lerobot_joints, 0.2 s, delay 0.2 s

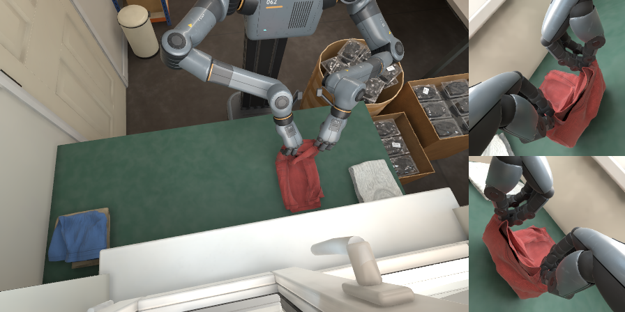R joints 75 59 -86 119 48 -55 67, 559 -39 147, -4 -2 -100, 91 41 -4, 0, tips 17 48 120, 24 54 124, 6 58 124, -13 52 121. L joints 37 46 -44 119 40 -75 39, 558 78 151, -3 1 -100, -90 43 3, 0, tips 16 -44 121, 24 -55 124, 6 -56 125, -13 -49 121. Torso joints 645. Base. Camera 910 -296 974, -37 5 -93, 12 99 1
{"right_j1.pos": 75.1, "right_j2.pos": 59.0, "right_j3.pos": -86.2, "right_j4.pos": 118.7, "right_j5.pos": 48.3, "right_j6.pos": -55.1, "right_j7.pos": 67.0, "right_grip.pos": 0, "right_thumb_x.pos": 17.0, "right_thumb_y.pos": 47.6, "right_thumb_z.pos": 119.6, "right_index_x.pos": 24.2, "right_index_y.pos": 54.4, "right_index_z.pos": 123.6, "right_middle_x.pos": 5.6, "right_middle_y.pos": 58.1, "right_middle_z.pos": 124.3, "right_ring_x.pos": -13.0, "right_ring_y.pos": 52.0, "right_ring_z.pos": 121.0, "left_j1.pos": 37.0, "left_j2.pos": 46.1, "left_j3.pos": -43.8, "left_j4.pos": 119.0, "left_j5.pos": 39.7, "left_j6.pos": -75.5, "left_j7.pos": 38.7, "left_grip.pos": 0, "left_thumb_x.pos": 16.3, "left_thumb_y.pos": -44.3, "left_thumb_z.pos": 121.2, "left_index_x.pos": 24.2, "left_index_y.pos": -54.9, "left_index_z.pos": 124.5, "left_middle_x.pos": 5.6, "left_middle_y.pos": -56.3, "left_middle_z.pos": 124.8, "left_ring_x.pos": -12.8, "left_ring_y.pos": -49.2, "left_ring_z.pos": 121.2, "t1.pos": 644.6, "forward.pos": 0.0, "left.pos": 0.0, "turn_left.pos": 0.0}

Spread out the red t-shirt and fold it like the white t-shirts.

{"right_j1.pos": 77.8, "right_j2.pos": 54.3, "right_j3.pos": -86.1, "right_j4.pos": 107.4, "right_j5.pos": 57.3, "right_j6.pos": -52.1, "right_j7.pos": 58.9, "right_grip.pos": 0, "right_thumb_x.pos": 21.1, "right_thumb_y.pos": 70.9, "right_thumb_z.pos": 106.4, "right_index_x.pos": 23.2, "right_index_y.pos": 37.9, "right_index_z.pos": 116.1, "right_middle_x.pos": 5.6, "right_middle_y.pos": 46.5, "right_middle_z.pos": 119.1, "right_ring_x.pos": -13.2, "right_ring_y.pos": 52.6, "right_ring_z.pos": 121.0, "left_j1.pos": 43.2, "left_j2.pos": 42.2, "left_j3.pos": -44.1, "left_j4.pos": 107.3, "left_j5.pos": 44.6, "left_j6.pos": -74.4, "left_j7.pos": 33.7, "left_grip.pos": 0, "left_thumb_x.pos": 21.3, "left_thumb_y.pos": -73.2, "left_thumb_z.pos": 105.2, "left_index_x.pos": 22.2, "left_index_y.pos": -34.2, "left_index_z.pos": 114.4, "left_middle_x.pos": 5.6, "left_middle_y.pos": -44.4, "left_middle_z.pos": 119.3, "left_ring_x.pos": -12.8, "left_ring_y.pos": -49.1, "left_ring_z.pos": 121.2, "t1.pos": 642.8, "forward.pos": 0.0, "left.pos": 0.0, "turn_left.pos": 0.0}
